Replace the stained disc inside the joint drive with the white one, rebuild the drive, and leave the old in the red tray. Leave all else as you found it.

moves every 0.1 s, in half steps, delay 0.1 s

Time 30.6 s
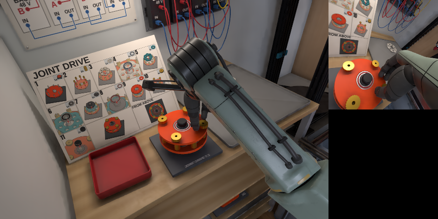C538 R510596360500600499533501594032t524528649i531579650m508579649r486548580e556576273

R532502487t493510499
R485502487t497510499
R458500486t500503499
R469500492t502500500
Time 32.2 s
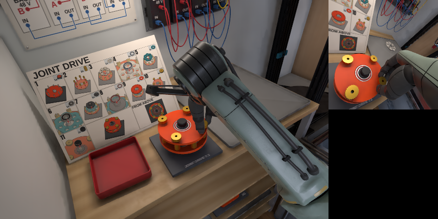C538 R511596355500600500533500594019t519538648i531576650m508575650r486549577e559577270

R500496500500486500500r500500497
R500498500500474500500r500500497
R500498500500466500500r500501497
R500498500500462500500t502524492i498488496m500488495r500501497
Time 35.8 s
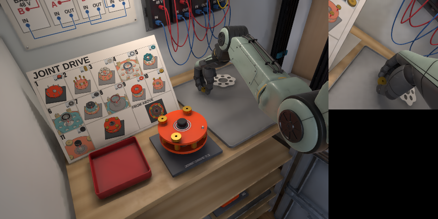C538 R523615426500600499462501592019t519537648i530576650m508575650r486552567e554563316

R499514497t501511497i499494498m500494498
R498508499t501506498i500497499m500497499
Rt500501500i500499500m500499500
R500500500t501500500i500501500m500501500
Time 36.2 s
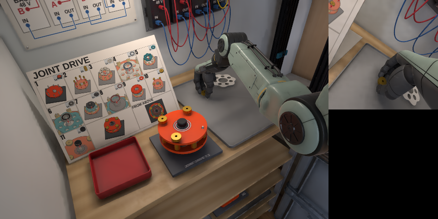C538 R523618426500600499462501592020t519537648i530576650m508575650r486552567e554563315

Rt500499500
Ri500501500m500501500
Rt500499500i500501500m500501500
Rt500496500i500505500m500505500
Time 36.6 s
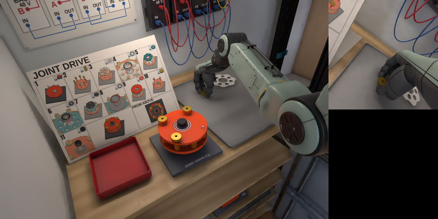C538 R523618426500600500462500592023t519535649i531577650m508577650r486552567e554563315

Rt500491500i500508500m500509499r500498505
Rt500490500i500506500m500507500r500498506
Rt500495500r500499506
Rt500499500r500499507
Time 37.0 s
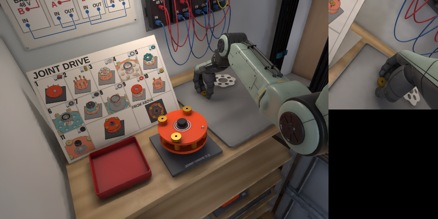C538 R523618426500600500462500592038t519528649i531584650m508585650r486550571e554563315

Rt500501500r500499506
Rr500499505
hold
Rr500499501
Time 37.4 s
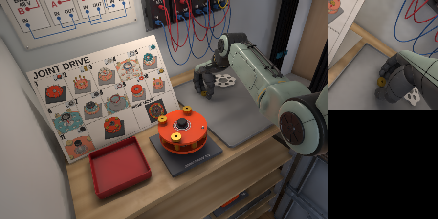C538 R523618426500600500462500592039t519527649i531585650m508585650r486549578e554563315

hold
hold
R500492500
R500484500
R500476500
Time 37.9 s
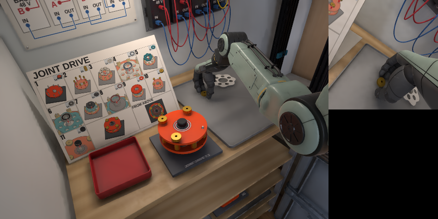C538 R523617426500600500462500592039t519527649i531585650m508585650r486548579e554563315

R500472500t500502500i500499500m500498500
R500474500i500499500m500499500
R500480500t501506499i500497500m500497499r500500499
R500480500t500502500i500498500m500498500r501500500
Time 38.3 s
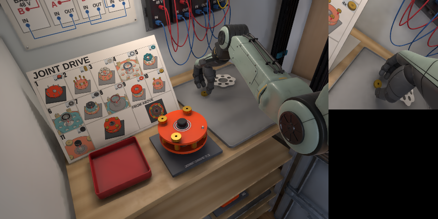C538 R523611426500600500462500592036t519529649i531584650m508584650r486548579e554563316

R497474495500502500500t500503500m500498500
R488468473500508500500t500508499i499496499m500495499r500501497
R477466448500514500500t500499500i500499500m500499500r499500500
R470460427498520499500m500501500
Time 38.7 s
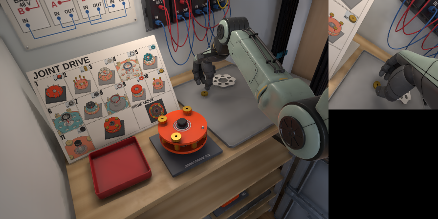C538 R521605422500600500466500594026t520535648i530580649m508580649r487549578e554564314

R467454417498522499500r500500502
R463454416498522499500i500501500
R463456416498524499500
R461460413498524499500
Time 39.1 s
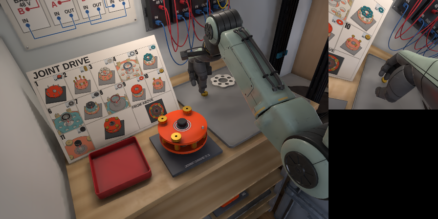C538 R514595404500600500482500598032t519530648i531581650m508582650r486549579e551570301

R463466410498524499500
R461478407498524499500
R461492409496522499500
R468502426496518499500
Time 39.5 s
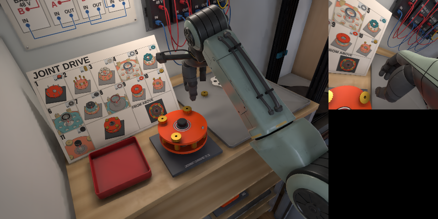C538 R506589384500600501501499600032t519530648i531582650m508582650r487549580e549573290

R477506448498514499500
R486504472
hold
R500500500
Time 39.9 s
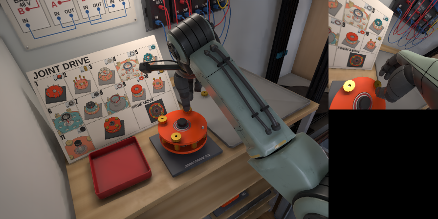C538 R501589375500600501509499600032t519530648i531582650m508582650r487549580e549574284

hold
R500504500
R501518498
R503530499
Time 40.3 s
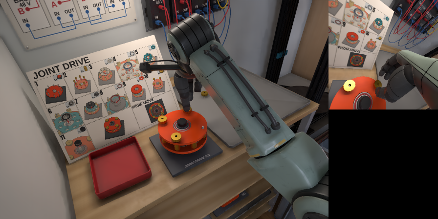C538 R502590375500600500509500600032t519530648i531582650m508582650r487549580e549574284

R502530501
R502522501
hold
R500502500
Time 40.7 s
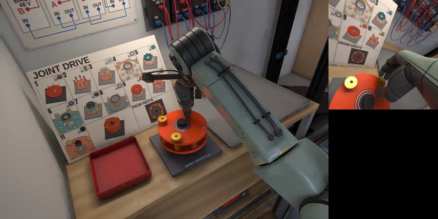C538 R502596375500600500509500600032t519530648i531582650m508582650r487549580e550575282

Rt500501500m500499500
Rt500504500i500496500m500496500
Rm500496500
Rt500504500i500496500m500496500
Rt500503500i500496500m500496500
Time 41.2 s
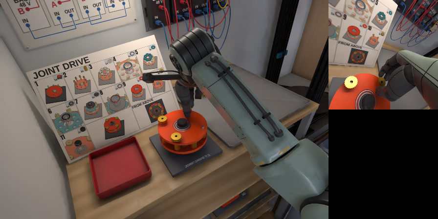C538 R502596375500600500509500600026t520533648i531578650m508578650r487549580e551575282

Rt500499500i500496500m500496500
Ri500496500m500496500
Ri500501500m500495500
Rt501508499i499496499m500497499
Rt503527492i498487496m500489495r500500497
Rt504535487i498483494m499485492r500500496
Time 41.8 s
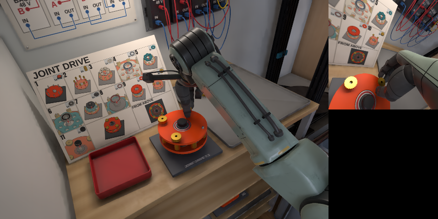C538 R502596375500600500509500600022t520533648i531576650m508573650r487549580e551575282

Ri498483494
R500500500500496500500t504533488i497482494m499485493r500500497
R499500502500478500500t504537485i496479492m500484492r500500497
R499500502500460500500r500500497
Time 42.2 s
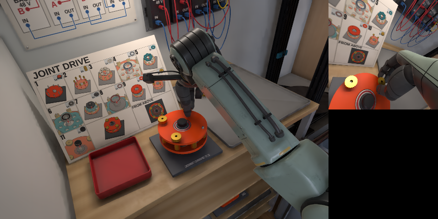C538 R502596374500600500508500600017t519537648i531574650m507571649r487549575e551575282

R498500499499452502500t504535486i497481493m500486494r500501497
R498500499499450502500t504539483i496478492m499485493r500501497
R496500499500448500500t503543480i496475490m499483492r500501497
R494500498500448500500t501545478i496473489r500501497
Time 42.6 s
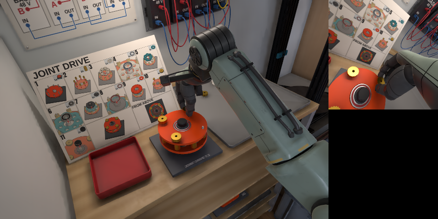C538 R503596375500600499475501597016t524537648i531575650m507568648r487550571e554575280

R494500498500448500500t499544478
R494500498500446500500t497544478m501487492r500501498
R494500498498438499500
R492500497498430499500t494542479r500501499
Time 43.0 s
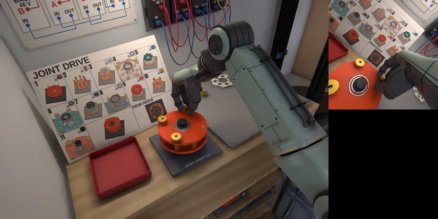C538 R503596375500600500440500580012t529539648i535574650m506566648r486551568e556575282

R493502496498426499500
R493500496498430499500
R495500496498456499500
R497500497498484499500m498479489
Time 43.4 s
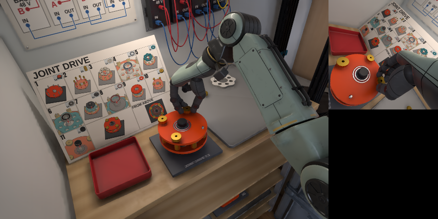C538 R502596375500600500408500539014t518539648i536572650m509572649r486552567e555573292

R497500497
hold
Rt507532486i493482492m499483492
Rt503511497i497495498m500494498
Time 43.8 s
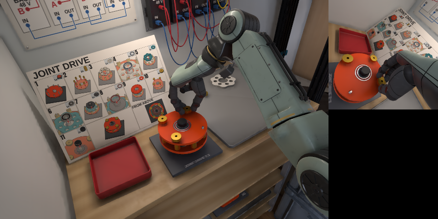C538 R502596375500600500405500532013t514540647i535570649m508573649r486552567e555572294

Rt501500500i500501500m501500500
Rt501500500m501501500
Ri501501500m500501500
Rt500501500i500501500m500501500
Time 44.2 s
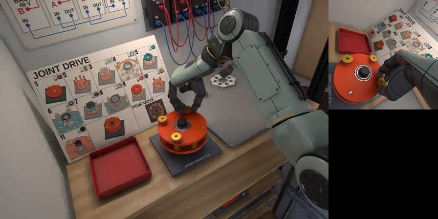C538 R502596375500600500405500533018t514536648i536572650m508574650r486552567e555572294

Rt500499500i500503500m500502500
Rt502495500i499508500m500507500r500499504
Rt504494500i497508500m500508500r500499506
Rt504496500i497505500r500499506
R503500499t503499501i497501500m500501500r500499506
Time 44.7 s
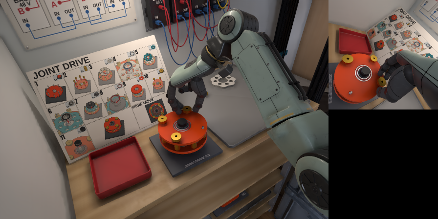C538 R502596375500600500405501533031t517531648i534580650m508582650r487551572e554572294

R518500496t502501501m500498500r500499506
R529500489i498500500r500498505
R515500469
R494502456i498494500m500495499
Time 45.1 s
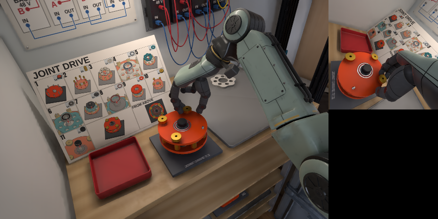C538 R505595373500600500406500533037t519531649i532586650m508587651r487549579e556573293

R463504477i499494500m500489498
R443502513i500499500m500486497
R464502539m500494499
R499502546m500501500
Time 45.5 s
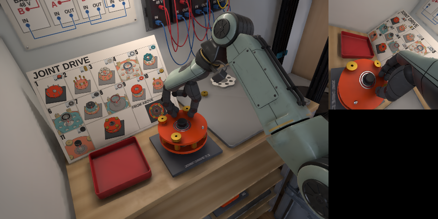C538 R497596371501600500405501533029t520531649i530580650m508578649r487548579e554573292

R517500550
R520500553t489506499
R542500533t487511498m500501500
R562502497t493511498
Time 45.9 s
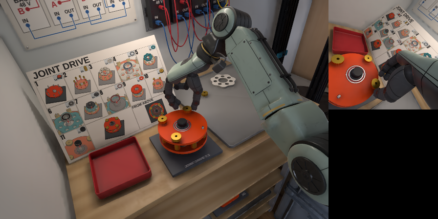C538 R501595381500600499406501533032t519529649i531580650m508580650r487548579e553571299

R539500465t500502499
R503498446t503499500
R482502433
R477502437t502498501i501485498
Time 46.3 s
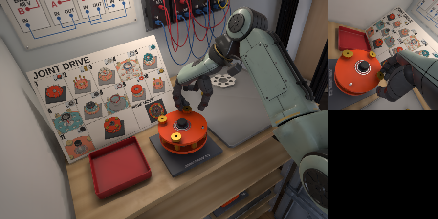C538 R506596375500600501406500534035t518533648i531592651m507582650r487548579e556573294

R458504469i499487498
R444504511i500497499m501489497
R466500539i500502500m501495499
R501500549m500499501
